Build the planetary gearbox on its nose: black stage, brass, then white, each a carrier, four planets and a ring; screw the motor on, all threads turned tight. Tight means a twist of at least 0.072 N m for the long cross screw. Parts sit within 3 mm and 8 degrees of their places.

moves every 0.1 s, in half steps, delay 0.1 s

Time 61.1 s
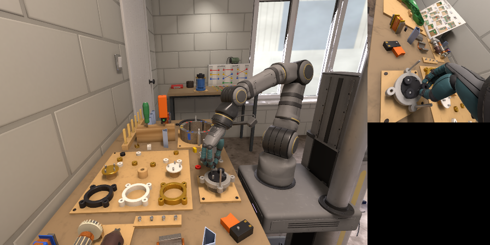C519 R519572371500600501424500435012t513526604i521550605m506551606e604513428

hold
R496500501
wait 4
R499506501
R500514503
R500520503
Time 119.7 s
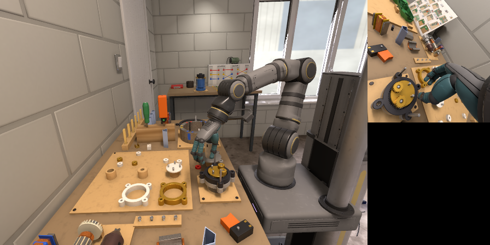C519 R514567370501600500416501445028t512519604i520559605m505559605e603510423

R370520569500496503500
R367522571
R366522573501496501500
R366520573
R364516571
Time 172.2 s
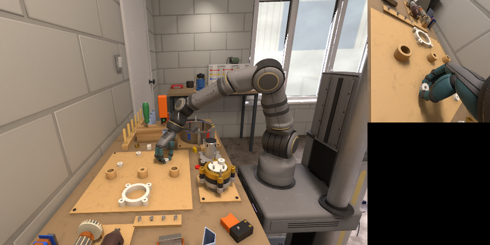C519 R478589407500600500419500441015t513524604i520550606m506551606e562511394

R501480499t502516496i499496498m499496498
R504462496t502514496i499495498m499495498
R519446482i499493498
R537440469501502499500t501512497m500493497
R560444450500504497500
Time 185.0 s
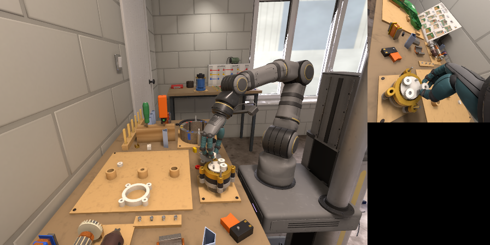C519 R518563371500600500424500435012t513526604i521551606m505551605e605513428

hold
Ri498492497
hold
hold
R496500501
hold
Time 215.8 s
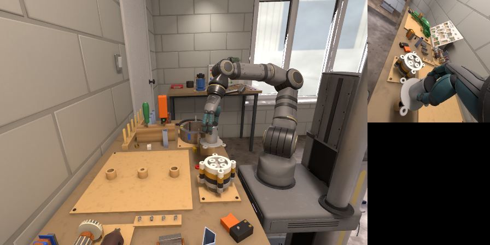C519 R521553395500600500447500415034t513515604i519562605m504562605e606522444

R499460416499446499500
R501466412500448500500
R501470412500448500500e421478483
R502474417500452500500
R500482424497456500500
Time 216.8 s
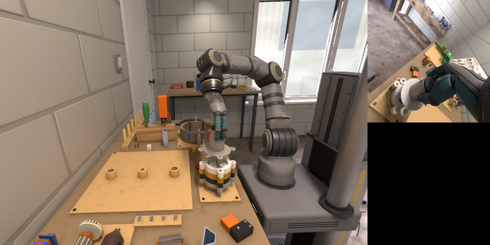C519 R522547368500600500501500400034t512515604i519562605m504562605e582515438

R500514500
hold
hold
hold
R501504501500502500500
R503512500500506500500
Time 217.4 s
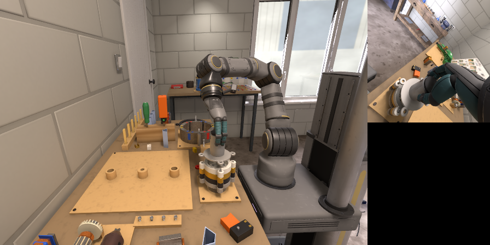C519 R522550368500600500502500400034t512515604i519562605m504562605e581515438

R503518500
R503520500
R501522501
R501524501
R499518501
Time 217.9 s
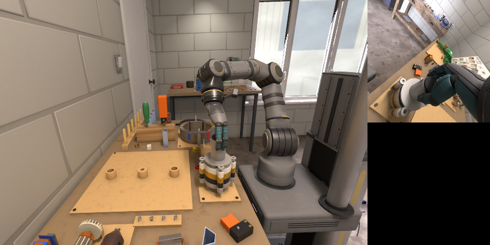C519 R522554368500600500500500400034t512515604i519562605m504562605e583515439

hold
hold
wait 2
R500500500t502521495i499489498m501489497
Rt500501500i500499500m500499500
Rt500499500i500501500m500501500
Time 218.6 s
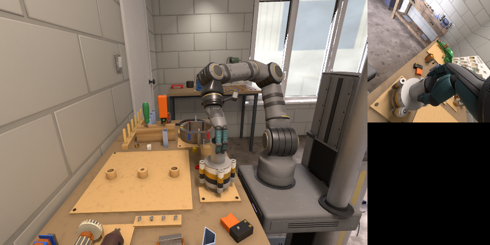C519 R522556368500600500500500400035t512515604i519562606m504562605e583515439

Rt500499500i500502500m499502500
Rt500499500i500502500m500502500
Rt500498500i500503500m500502500
Rt501492499i500508500m501508500
Ri500508500m501508500
Rt501496500i500505500m501505500
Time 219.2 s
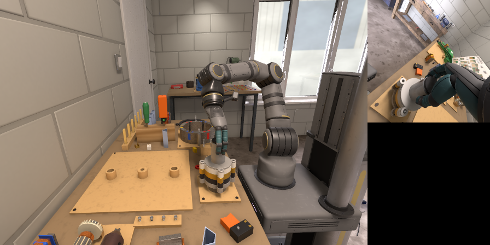C519 R522556368500600500500500400048t512508604i519569606m504569606e583515439

hold
R499490501t500501501
R499476501i501500500
R499454501t500501500
R498432504
R497424517
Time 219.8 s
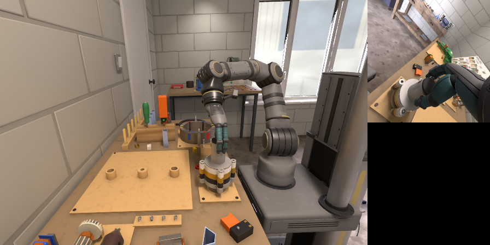C519 R522553368500600500500500400053t512506605i520572606m505572606e583515439

R496430539
R493454563500502500500e506512521
R492488586
R489518603
R488540617
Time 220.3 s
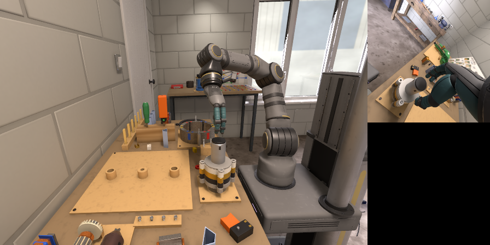C519 R522542376500600500499500400052t513507605i520572606m505572606e584516440

R488548625
R488554631500502500500
R489554633
R489554633
R491552626e516536535
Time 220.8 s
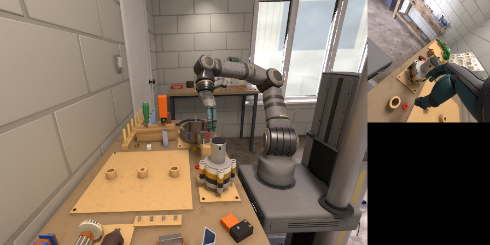C519 R519551399500600500498500400052t513507605i520572606m505572606e589522449

R490550616e510534532
R491552596e506530527
R493556575e506526521
R495558548
R498554527
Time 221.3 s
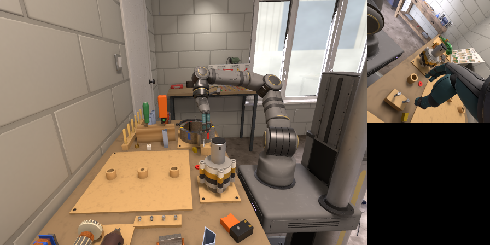C519 R518561420500600500498500400052t513507605i520572606m505572606e591529455

R498540513
R498524504
hold
hold
hold
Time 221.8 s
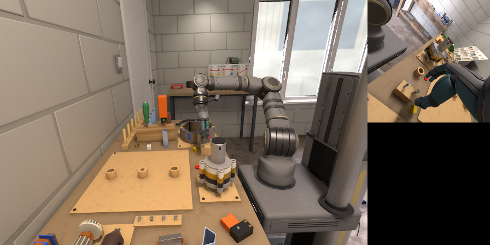C519 R517569424500600500498500400052t513507605i520572606m505572606e592531456

hold
R499502501t500505500i500495500m501494500
R497506503500502500500t500511500i500490500m501489500
R497508503t500512500i500489500m500488500
R497508503t500511500i500488500m500488500
R497508503t500509500i500493500m500494500
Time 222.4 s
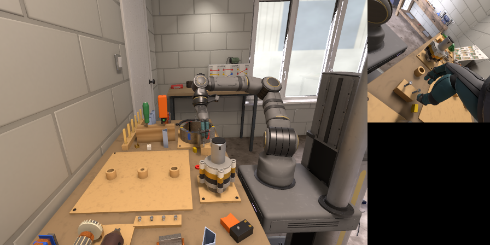C519 R517570424500600500497500400035t513515605i520563606m506562606e592531457

R497508503t500503500i500495500m500495500
R497510500t500503500
R497510500t500504499i499496499m500496499
R499510499t500502500i500499500m500500499
R500508500
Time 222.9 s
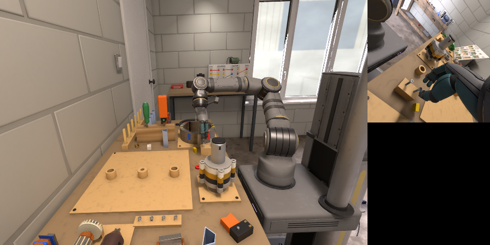C519 R517571424500600500497500400017t513524604i520554605m505553605e592532457

R500508500i500501500
R499510501
R499514501
R499520501
R499516499
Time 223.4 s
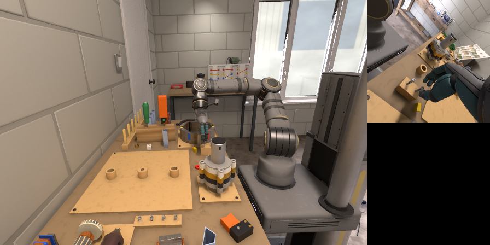C519 R517574424500600500497500400018t513524605i520555605m505555605e592532457

hold
R499504499
hold
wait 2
Rt500506500i500495500m500496501
R500502500
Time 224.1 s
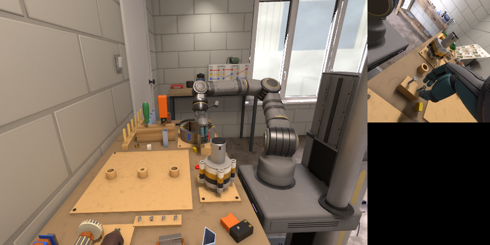C519 R517575424500600500497500400018t513524605i520555605m506555605e592532457

Rt500506500i500495500m500495500
Rt500506500i500495500m500494500
Rt500505500i500495500m500494500
Rt500506500i500494500m500494500
Rt500502499i500498499m500498499
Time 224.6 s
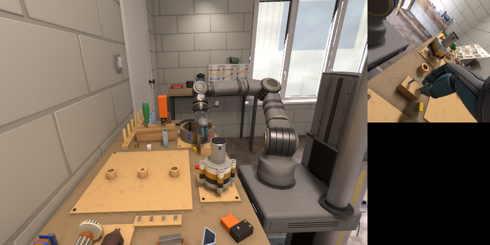C519 R517576424500600500497500400005t513531605i520548606m506548606e592532458

Rt500505498i499498499
hold
hold
Rt501504499
hold
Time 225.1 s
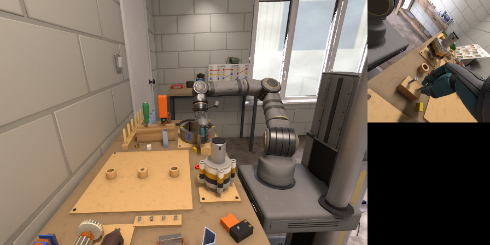C519 R517576424500600500497500400002t512532605i520547606m506547605e592533458

hold
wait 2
R497498500
R497488500
R499474499
R500454500
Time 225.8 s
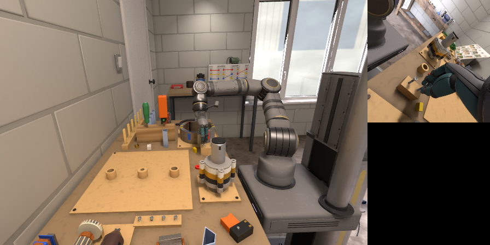C519 R517575424500600500497500400002t513532605i520547606m506547605e592532457

R499438499
R496426490
R495422477
R490430454
R487442433
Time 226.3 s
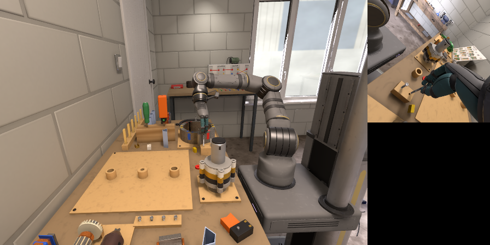C519 R517564423500600500497500400002t513532605i520547606m506547605e591529455

R484448409
R480452390
R478450379e457466466
R477450372
R475450370
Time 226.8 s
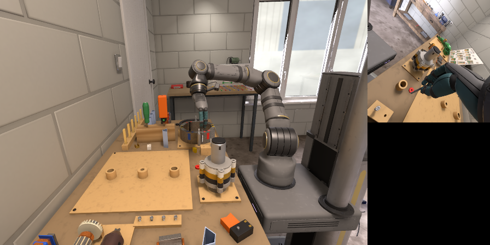C519 R514554409500600501497501400002t513532605i520547606m506547605e586523450

R478450370
R479454380
R480458393
R484466409
R487476424
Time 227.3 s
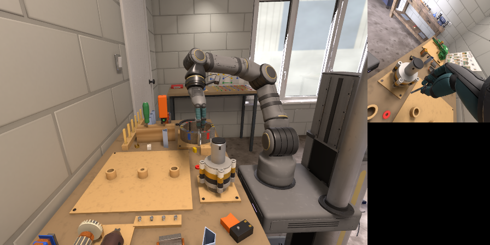C519 R510544383500600501497501400002t513532605i520547606m506547605e577516439

R490496442
R492514456
R494528473
R495534486
R497526494
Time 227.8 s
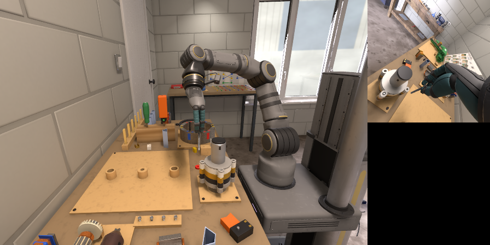C519 R508544371500600500497500400002t513532605i520547606m506547605e573513433

R499516499
hold
hold
hold
R504504499
R510508496
